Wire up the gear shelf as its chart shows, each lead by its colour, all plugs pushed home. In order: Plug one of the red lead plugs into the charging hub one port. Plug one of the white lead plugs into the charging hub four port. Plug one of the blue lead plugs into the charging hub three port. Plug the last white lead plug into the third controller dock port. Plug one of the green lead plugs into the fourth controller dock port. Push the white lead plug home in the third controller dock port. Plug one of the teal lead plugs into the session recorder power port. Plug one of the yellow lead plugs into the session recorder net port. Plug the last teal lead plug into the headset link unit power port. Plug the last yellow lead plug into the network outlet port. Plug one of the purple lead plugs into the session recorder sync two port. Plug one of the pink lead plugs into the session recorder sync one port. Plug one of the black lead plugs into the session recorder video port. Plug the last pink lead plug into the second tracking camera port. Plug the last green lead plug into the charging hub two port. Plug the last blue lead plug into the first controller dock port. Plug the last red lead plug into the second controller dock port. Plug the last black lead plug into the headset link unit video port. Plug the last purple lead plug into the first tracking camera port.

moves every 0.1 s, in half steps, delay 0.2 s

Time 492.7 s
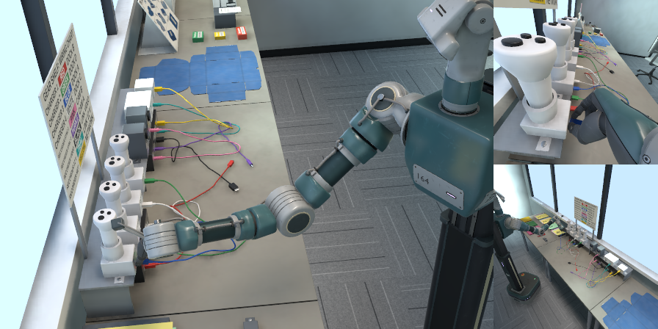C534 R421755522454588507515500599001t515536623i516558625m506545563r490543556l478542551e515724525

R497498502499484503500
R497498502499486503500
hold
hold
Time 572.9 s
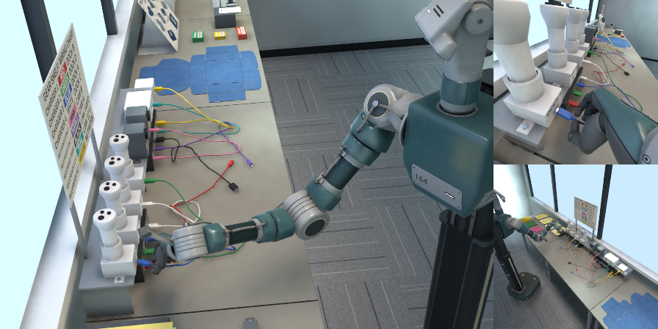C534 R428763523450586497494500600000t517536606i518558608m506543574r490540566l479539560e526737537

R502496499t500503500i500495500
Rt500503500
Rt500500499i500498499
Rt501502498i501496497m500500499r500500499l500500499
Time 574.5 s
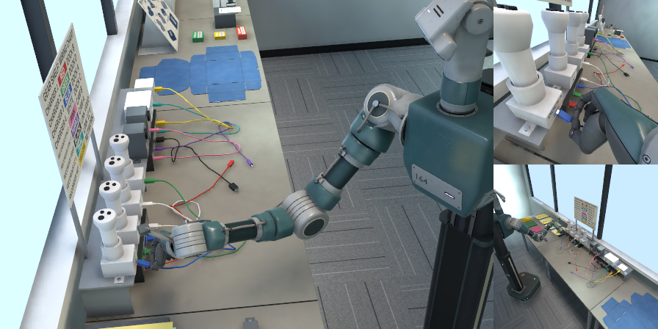C534 R428761523450587497494500600000t518540606i521550608m506543566r491540558l479540553e526737537

Rt500501500i498500499l500501499
Rm500501501r499501500l500501500
Ri499500499m500500503r500500501l500500501
Rt500499499i500501499m500500502r500500503
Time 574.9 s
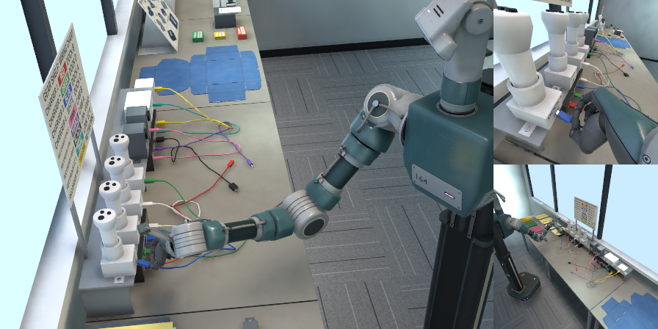C534 R428760523450586497494500600000t517540606i520551608m506544563r490541556l478541551e526737537

Rt500494500i499506500m500500502r500499504l501497503
Rt500490502i498512500m500499507r500499507l500499504
R504500499t500491501i498512501m500499505l501499507
R506506501r500500504
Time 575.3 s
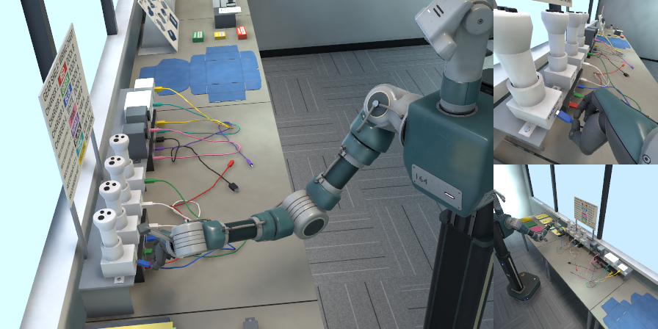C534 R428760523450586497494500600000t517537605i519555607m506544566r490541560l479540554e526737537

R504516502m500500502r500500502l501499503
R499522503m500500504r500500502
R496522501i500499500r500500501
R494516499
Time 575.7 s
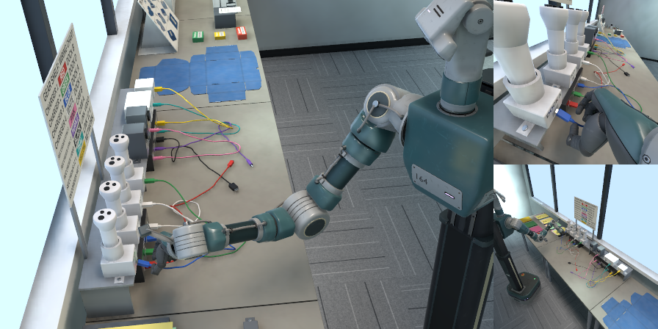C534 R428763523450586497493500600009t517530606i517565608m506543571r490540565l479539559e527737537

R494510499
hold
Rt500501500
hold
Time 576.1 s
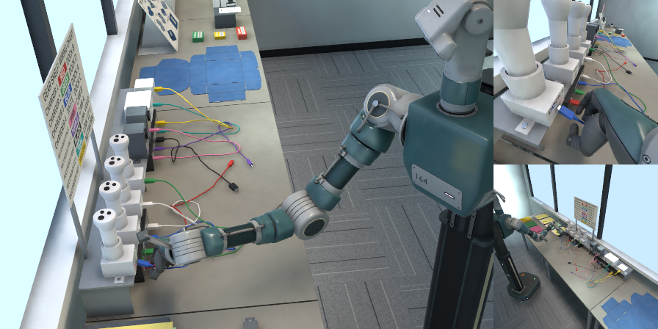C534 R426767523450587497494500600009t517530606i517564608m506543574r490540566l479539559e526737537

hold
Ri500499499
Rt501504500i501495500
hold
Rt500504500i500495500
Ri501495500
Ri501495500
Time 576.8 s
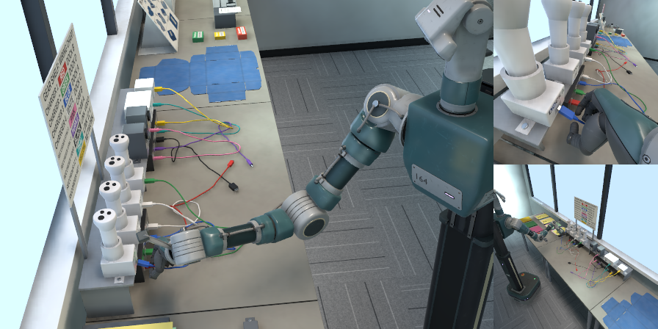C534 R426766523450587497494500600004t518533606i518561608m506543574r490540566l479539559e526737537

Rt500502500i501495500
Rt500502500i500495499
Rt500503500
Rt500503500
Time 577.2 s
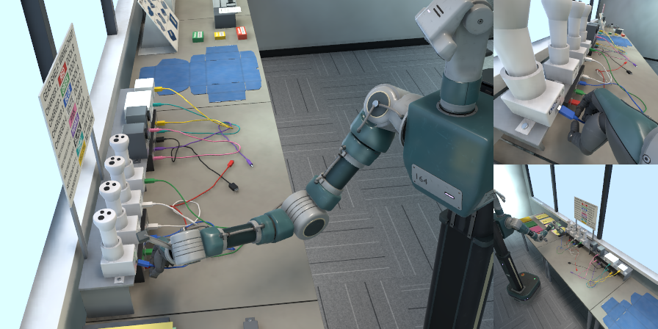C534 R426766523450586497494500600000t517535606i519555608m506543574r490540566l479539559e526737537

Rt500504500i500498500
Rt500504500i500496499
Rt501505500i501495499
Rt500501499i500498499
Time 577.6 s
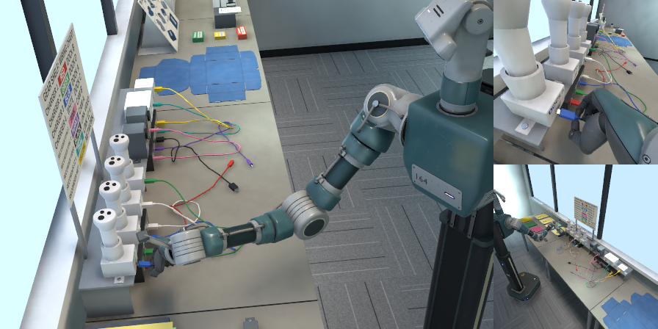C534 R426766523450586497494500600000t517538607i519552608m506543574r490540566l479539559e526737537

Rt501504497i501496497m500500498r500500499l500501499
Rt501507495i501493495m500500497r500500497l500500497
Rt501508495m500500497l501500497
R503498501t501508496i500493496m500500497r500500497l501500497
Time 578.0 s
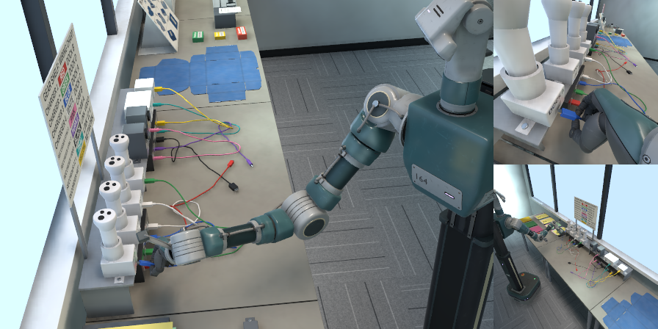C534 R426766523450586497494500600000t517540607i519550608m506543574r490540566l479539559e526737537

Rt501506497i497496498m500500497r500500497l501501497
Rt501504498i497498499m500500497
Rm500500497r500500497l500500498
Rt502504498m500500497r500501498l500501498
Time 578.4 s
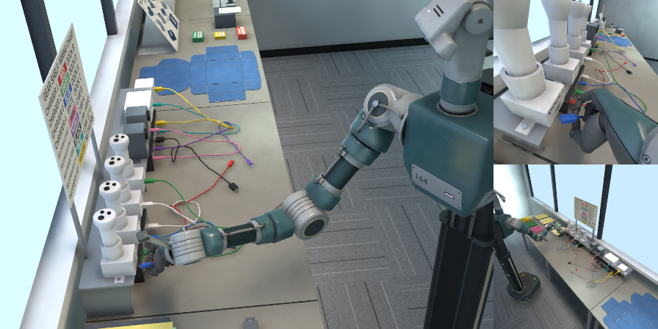C534 R426766523450586497494500600000t516541606i522549607m506543570r490540562l479539555e526737537

Rm500501498
hold
Rr500501499
hold
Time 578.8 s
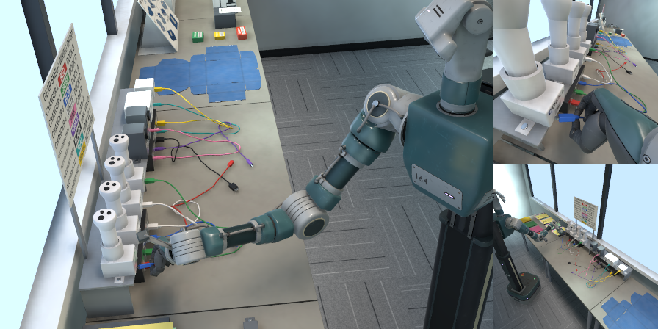C534 R426766523450586497494500600000t517540607i520550608m506544566r490541559l479540553e526737537

R510502501
R522506500l500500501
R536514500
R548524499
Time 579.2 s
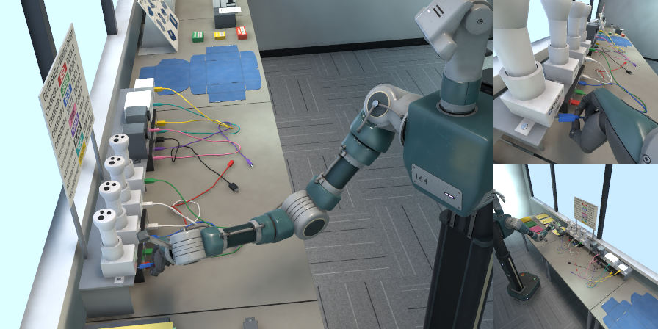C534 R427767524450586497494500600000t517540607i520550608m506544566r490542558l479541553e527737537

R549542498
R547562498
R539566498e526516524
R532560501t501505497i500496497e512508533
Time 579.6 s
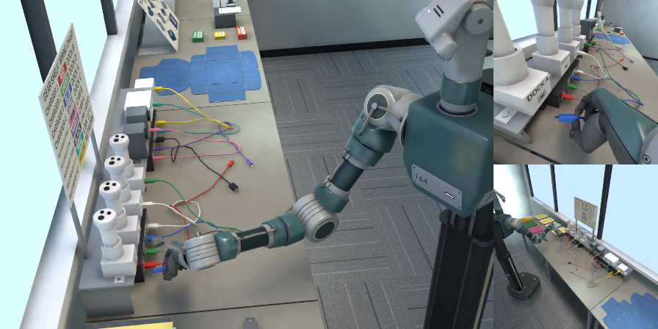C534 R435772524450586497494500600000t517540607i520550608m506544566r490542558l479541553e534742539

R524546503t501506497i500495497m500500499l500500499
R520538501i501495497m500500498r499501499l500501498
R516526499500498500500t502507496i502494496r499501498
R516520499t502508496i502493496m500500498
